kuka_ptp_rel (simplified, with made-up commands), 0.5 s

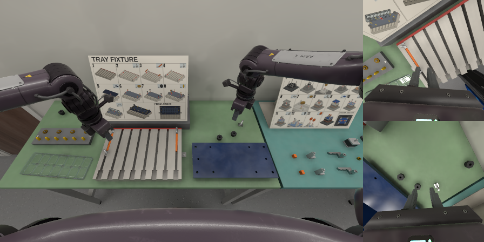R joints 103 32 -127 76 -66 17 -101, 560 -258 119, -4 -4 -100, 81 -58 -1, 32. L joints 104 63 -117 109 -74 1 -79, 436 306 137, 0 0 -100, -57 -82 0, 18. Torso joints 819. Base. Head 0 54. Camera 130 1 671, 58 0 -81, 0 -100 0

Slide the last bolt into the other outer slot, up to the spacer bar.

R: PTP_REL {A1 -7.95, A2 2.92, A3 2.22, A4 -11.32, A5 3.61, A6 -0.28, A7 -30.96}
L: PTP_REL {A1 0.23, A2 0.05, A3 0.11, A4 0.14, A5 -0.26, A6 0.15, A7 0.09}
SET_torso({t1 -1.7})
